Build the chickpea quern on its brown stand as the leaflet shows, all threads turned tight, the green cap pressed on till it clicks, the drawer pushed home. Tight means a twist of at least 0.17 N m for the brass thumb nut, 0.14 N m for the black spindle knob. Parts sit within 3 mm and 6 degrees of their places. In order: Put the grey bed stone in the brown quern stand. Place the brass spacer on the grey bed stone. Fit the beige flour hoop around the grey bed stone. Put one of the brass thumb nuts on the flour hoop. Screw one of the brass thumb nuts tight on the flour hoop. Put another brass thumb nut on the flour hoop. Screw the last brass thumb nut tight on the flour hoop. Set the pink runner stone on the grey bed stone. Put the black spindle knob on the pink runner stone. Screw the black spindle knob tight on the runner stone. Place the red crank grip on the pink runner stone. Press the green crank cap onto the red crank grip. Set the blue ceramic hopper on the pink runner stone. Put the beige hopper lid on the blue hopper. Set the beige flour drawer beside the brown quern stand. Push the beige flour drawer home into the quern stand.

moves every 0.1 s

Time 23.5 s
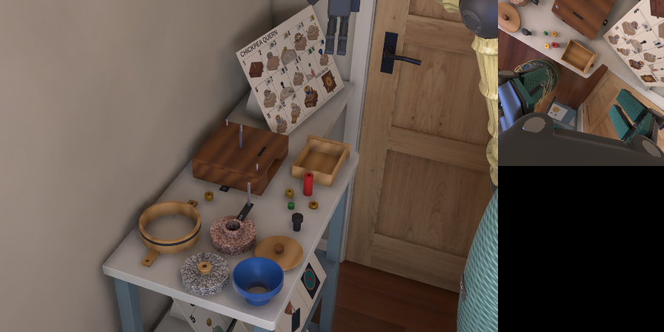C537 R557694639500600500516500599112e611622531

R500500499500500500460
R496501494500500500460
R490502486500500500460e502500493
R481508474500500500460e510497492
R474516463500500500478e514496491
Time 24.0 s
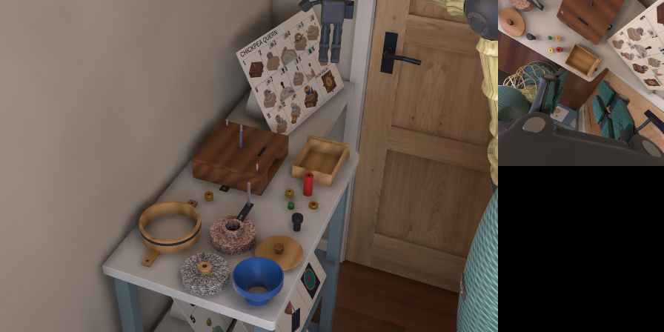C537 R551697631500600500516500599050e612621529

R470523457e519494496
R468526455e514496497
R468527455e509497498
R467528454e501501494
R467529454e499501498
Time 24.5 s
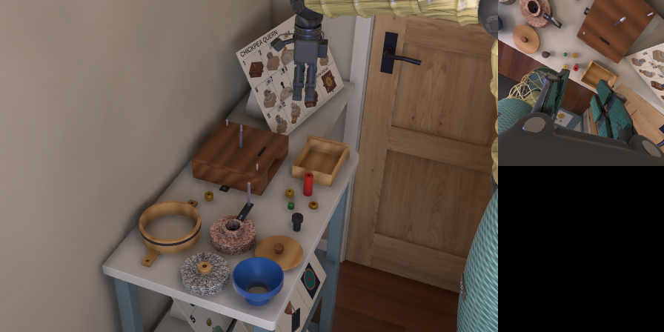C537 R534712606501600500516500599049e617620526

R467529454e496502498
R468529456e495501502
R468530456e490503501
R468530456e489503506
R468530455e490501515
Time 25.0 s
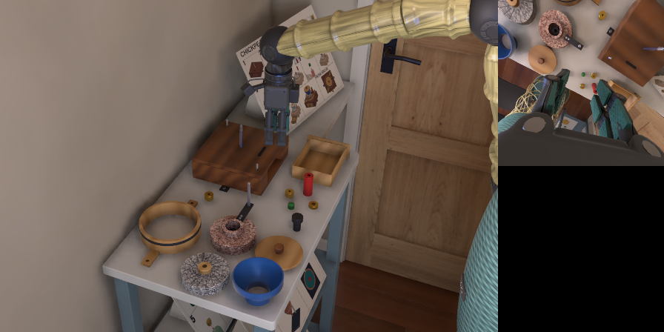C537 R516728582501600500516500599049e612622525

R468530456e486503515
R468531456e481506511
R467532455e478508513
R468531456500500501500e475510511
R468531457e473512510
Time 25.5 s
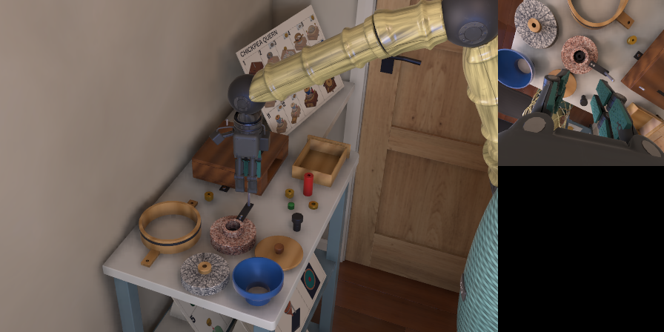C537 R501743561501600500516499599049e601626531

R468532456e470514511
R468533457e468518506
R469533457e467520503
R469534457e466523501
R470534459e465524502
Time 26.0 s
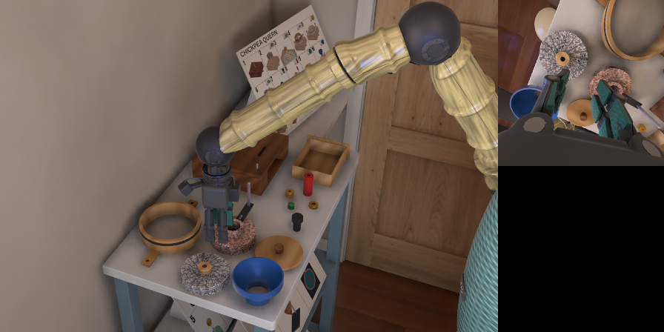C537 R482762535500600500516499599049e584636532

R475532466e470523503
R482526476e477519499
R490516486
R496506494
hold
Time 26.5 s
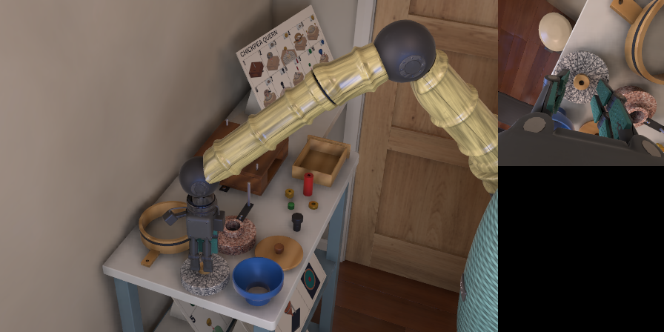C537 R475772525500600500516500599049e574644531

hold
R500501501
R499508500
R499515500
R499517501
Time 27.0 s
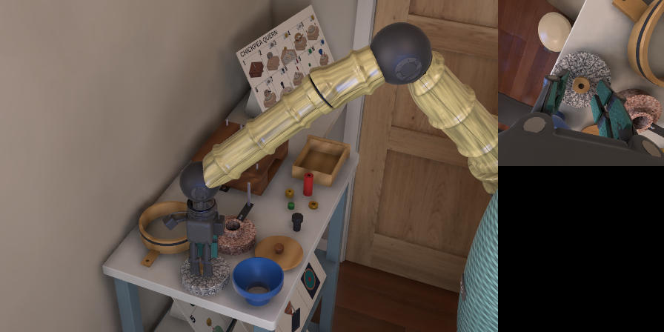C537 R475775526500600500516500599049e572646531

R500514501
R500508500
hold
R500499500499500500500
hold
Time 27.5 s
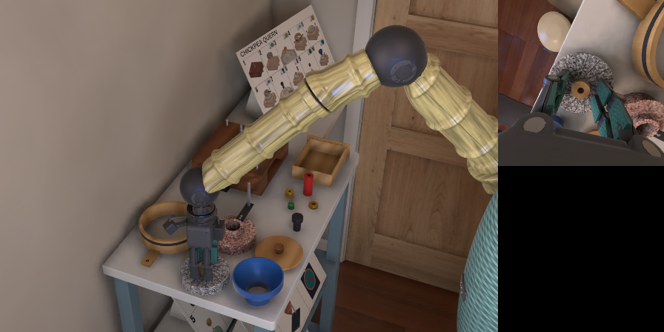C537 R475779526500600499516501599049e570647532

hold
R500500499500500500460
R500500499500500500460
R500500500500500500460
hold
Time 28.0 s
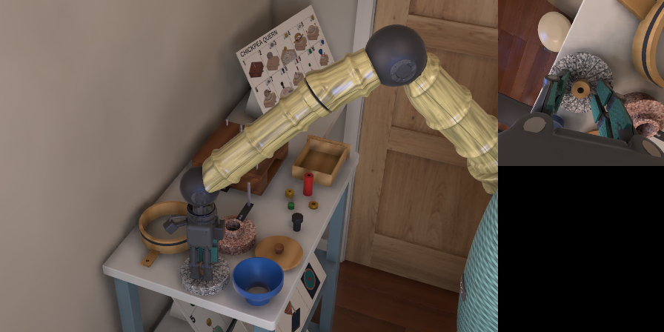C537 R475779526500600499516501599045e570647532

hold
R500500499500500500464
hold
R500500500
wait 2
R501491501
R501480505
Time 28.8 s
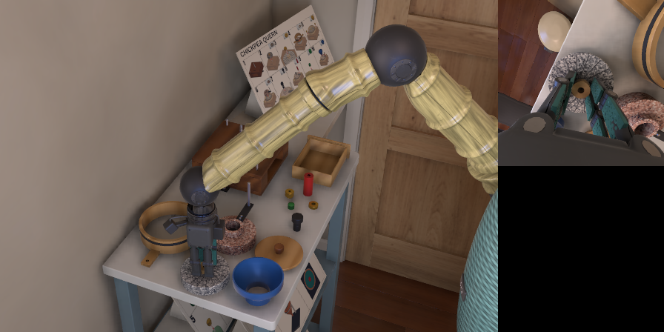C537 R475778526500600499516501599029e571647533

R503468518
R506461532
R509462544
R510467549
R510471552
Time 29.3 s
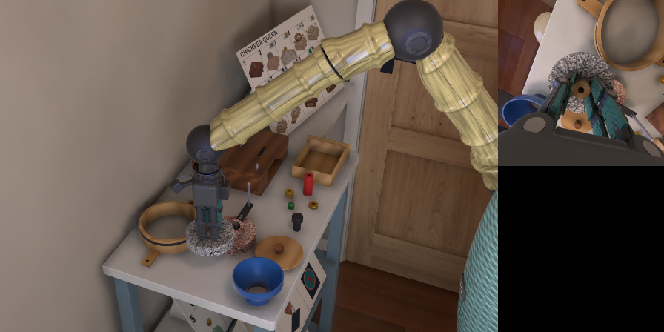C537 R478763541500600499516501599029e580638544

R510473553
R510475554
R510476554
R510478555
R511479556
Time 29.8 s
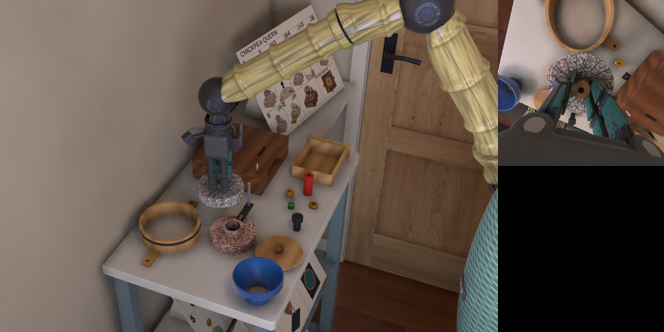C537 R484750573500600499516501599029e588632561

R511480556
R511481556
R510483556
R510484556
R511485557
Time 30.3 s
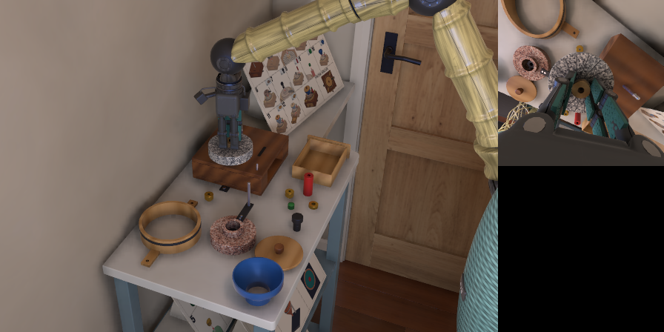C537 R490741604500600499516501599029e596631578

R512487556
R511490556
R510495553
R507502541
R505506526
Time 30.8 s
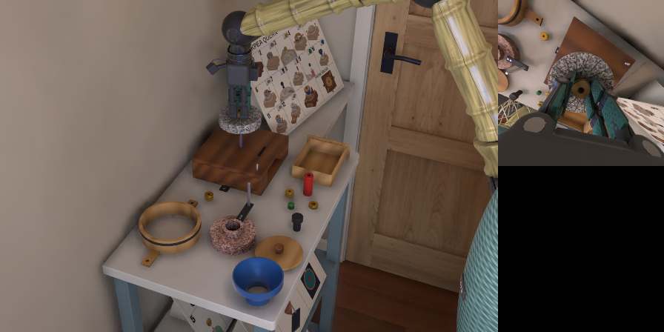C537 R495739633500600498516502599029e599634593

R502504511
hold
hold
hold
hold
hold
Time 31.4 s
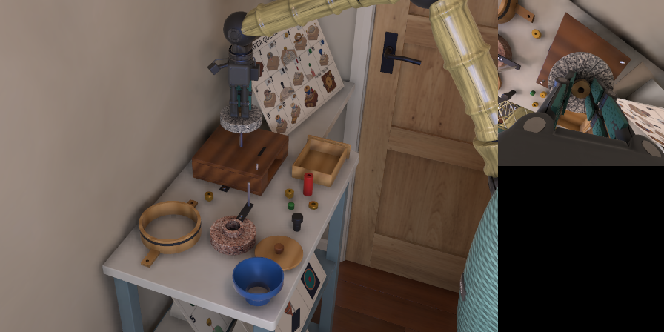C537 R496741636500600499516501599029e599635595

hold
R501495498
hold
hold
hold
R500502499
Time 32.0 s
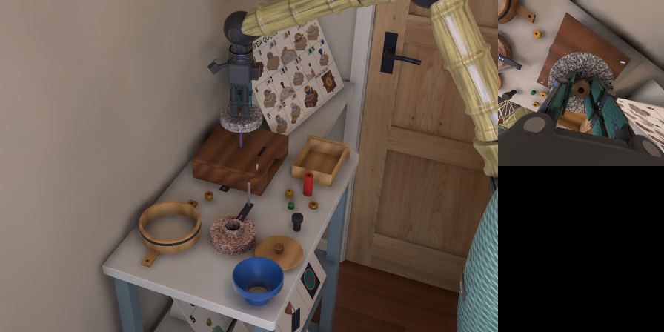C537 R496740636500600499516501599029e599635595

R500507499
R500509499
R500507499
R501506499
R501506499
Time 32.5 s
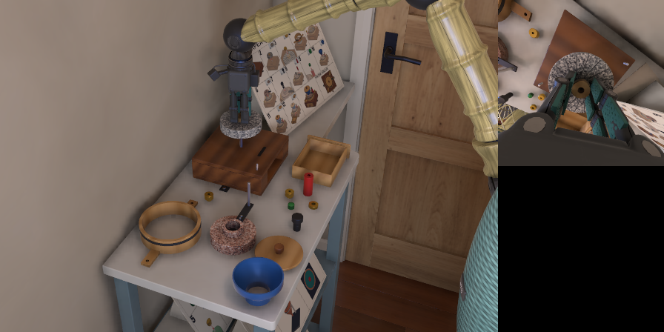C537 R496746636500600499516501599029e598636596

R501507499
R501506499
R501502499
hold
R500496499
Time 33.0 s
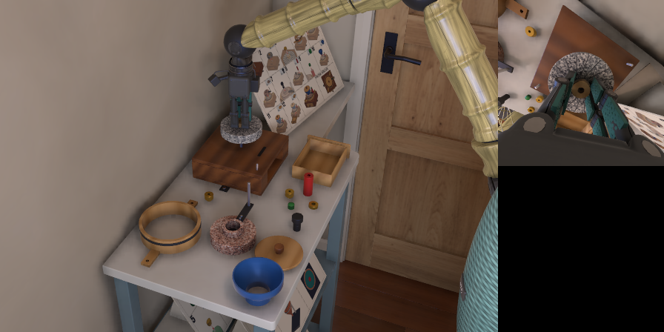C537 R496749636500600499516501599029e597637596

hold
R500499499
R501508499
R501518499
R500523500
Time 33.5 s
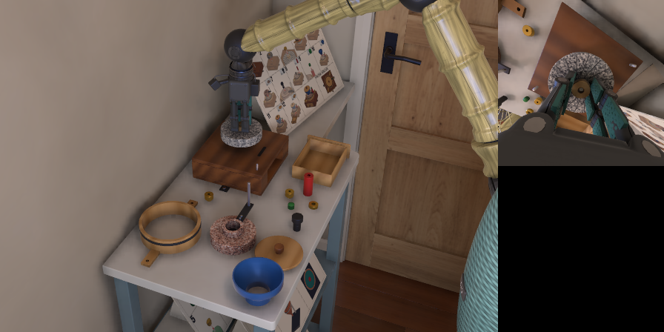C537 R496754636500600499516501599029e595639597

R500521500
R500515499
R501507499
R501501499
hold
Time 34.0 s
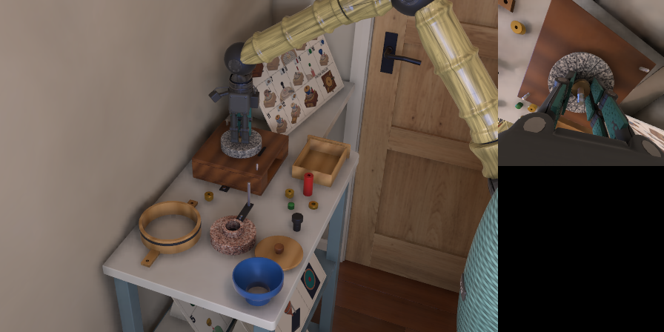C537 R496762636500600499516501599029e592641598

R500499499
hold
R500501499500500500514
hold
hold
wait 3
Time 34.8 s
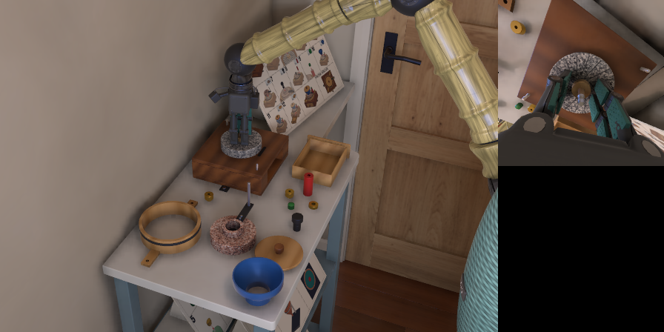C537 R496762636500600499516501599043e592641598

R500489500
R501477500
R501471499
R502471497500501500500
R507477493500504500500
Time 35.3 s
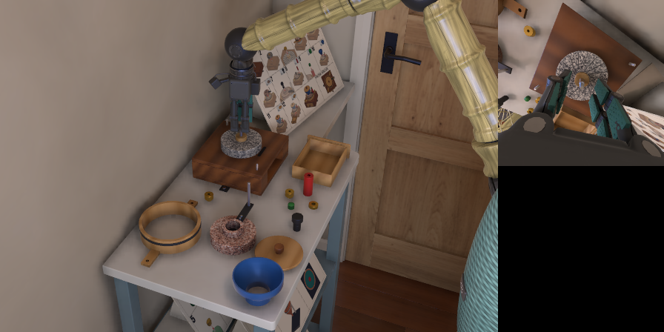C537 R496750635499600499518501598043e596638596

R515483486500509500500
R527493474500516500500
R536501465500522500500
R541509461500525499500
R542513462500526499500
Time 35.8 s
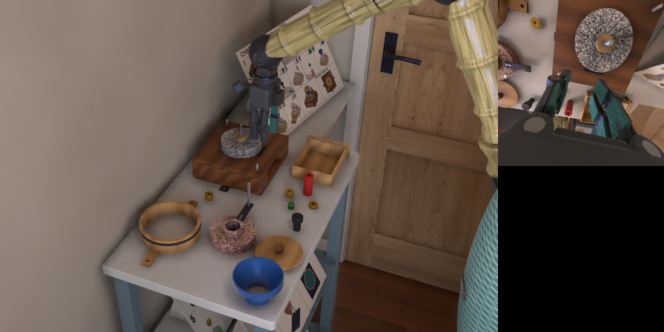C537 R513750619499600500551501586043e605627580

R541517462500526499500
R540518462500525499500
R540520462499524499500
R539523464499524500500
R537526466500523500500
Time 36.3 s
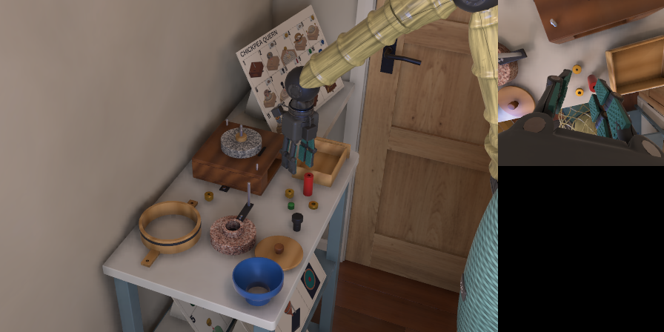C537 R535761599499600500585501553043e611621557

R534527469500521499500
R524525476499515499500
R514522486499509500500
R507513495
hold
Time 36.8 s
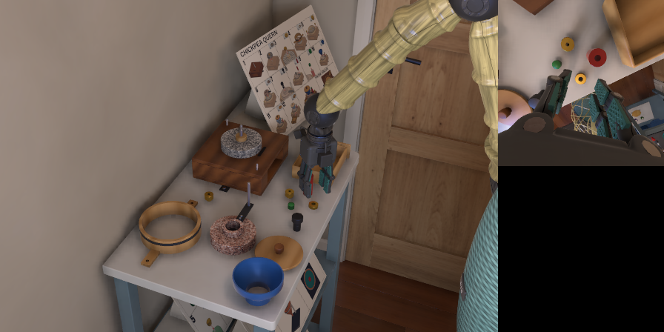C537 R544772590499600500594501535043e609621548

R500499499
hold
hold
hold
R500500500
R499500501
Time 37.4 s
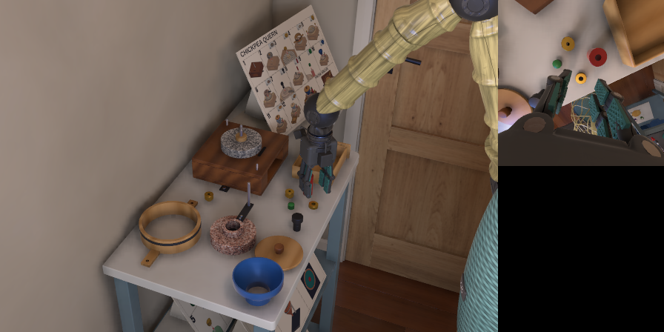C537 R544772590499600499594501535043e609621548

hold
R500500500
hold
hold
R500513499
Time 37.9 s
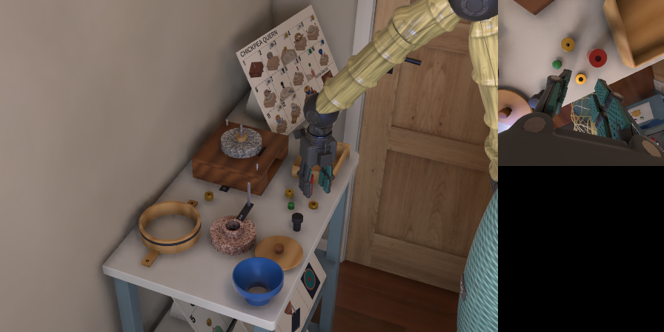C537 R544772590499600499594501535043e609621548

R500527499
R499532499501500499500
R500528499
R501516499
R501505500
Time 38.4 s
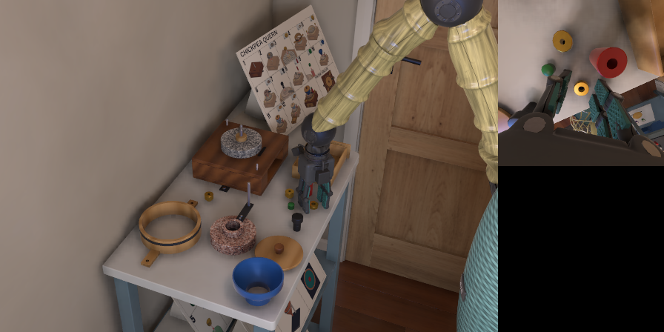C537 R544785590500600500594500535043e598626553

hold
hold
hold
hold
R500500499500500500460
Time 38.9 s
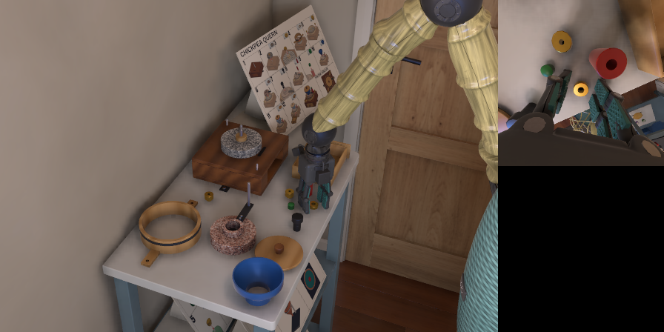C537 R544786590500600500594500535043e598626553

R500500499500500500460
R500500500500500500460
R500500500500500500472
hold
hold
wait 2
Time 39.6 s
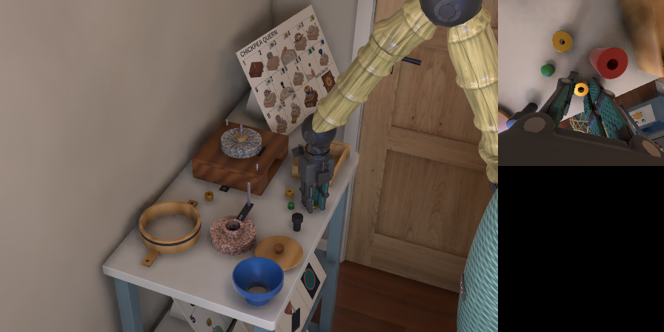C537 R544786590500600500594500535022e598626553

R501488500
R501475500
R501464499
R498459501
R490463509
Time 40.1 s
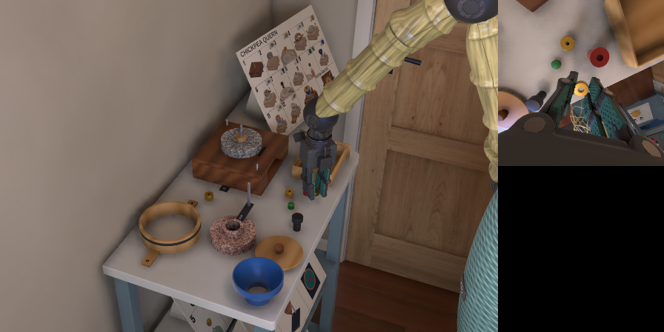C537 R544774590500600500594500535022e608621547

R480470519
R468475529
R459475537
R456476541
R456478542
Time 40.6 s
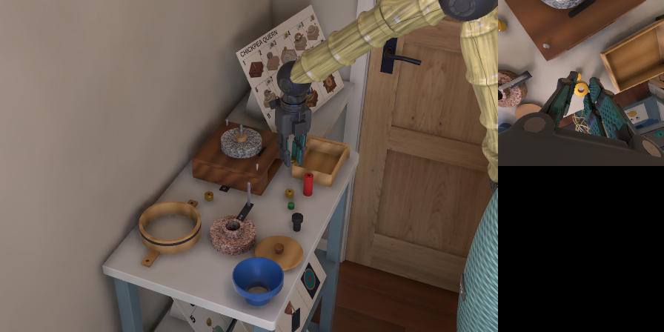C537 R527757606501600500594499535022e604623553

R454480542
R454482542
R454484542
R456487540
R465494532
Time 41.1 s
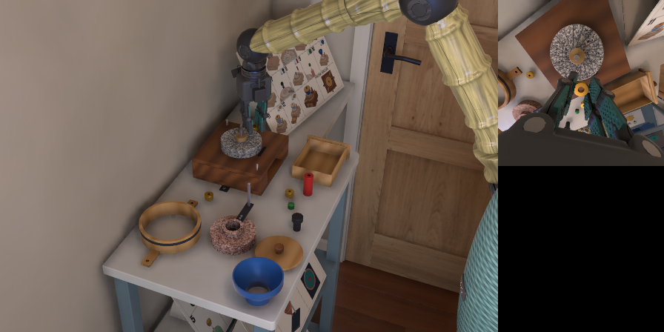C537 R502747629501600500594499535022e589633568

R476500522
R488501511
hold
hold
hold
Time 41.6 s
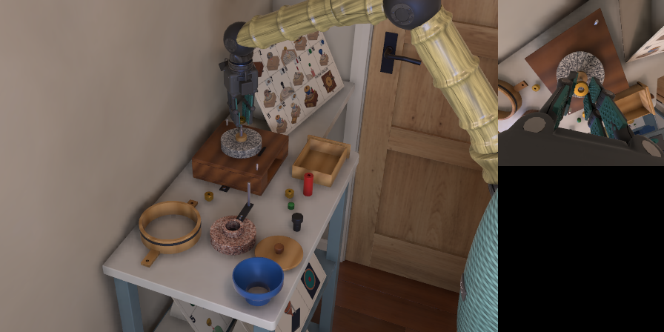C537 R496747636500600500594500535022e585637572

hold
hold
R500505499499501500500
R499509499
R499511500
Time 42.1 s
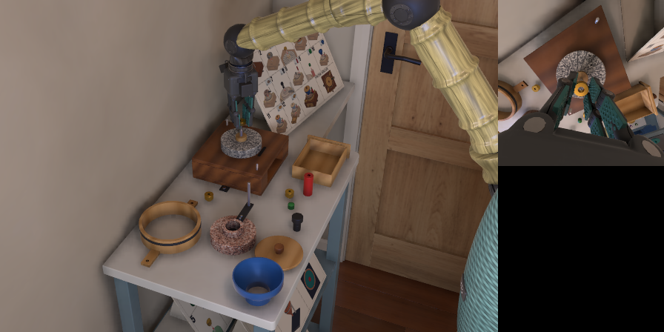C537 R496749636500600500594500534022e584638573

R500509500
R501508499
R500508499
R500509500
R500509500
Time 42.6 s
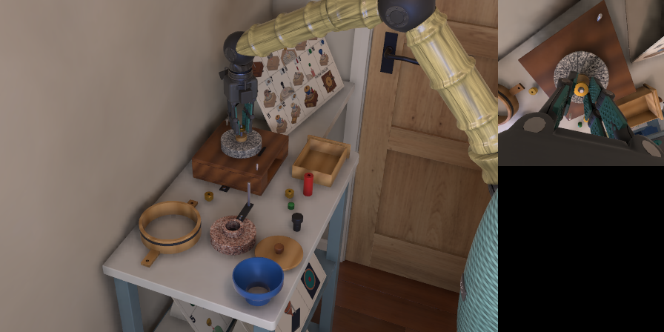C537 R496755636500600499594500534022e582639574

R500505500
hold
hold
R500503499
R500507499
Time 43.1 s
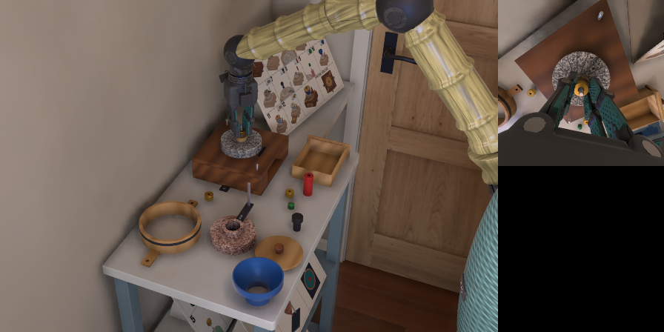C537 R496757636500600499594500534022e581640574

R500509500
R500507500
hold
hold
R500502499500500500515
